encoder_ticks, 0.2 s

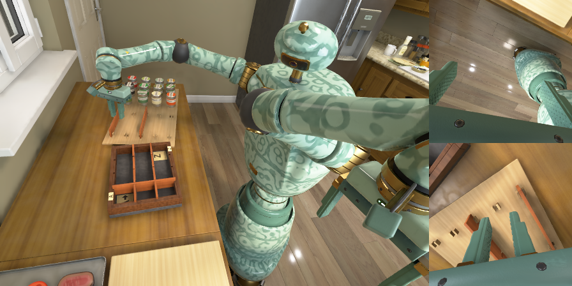R joints 115 38 -105 63 -112 108 -62, 630 -320 123, 0 0 -100, 78 -62 0, 25. L joints 126 -14 64 102 -4 149 18, 349 452 338, 0 0 -100, 0 -100 0, 110. Torso joints 242. Base. Camera 651 509 649, -39 -68 -63, -91 40 13
3358,2478,857,2766,771,3272,1343,25,3486,1892,2774,3209,2006,3747,2252,110,242,0,0,2048

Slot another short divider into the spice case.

3361,2496,829,2687,784,3271,1141,25,3485,1892,2774,3209,2006,3747,2252,110,242,0,0,2048
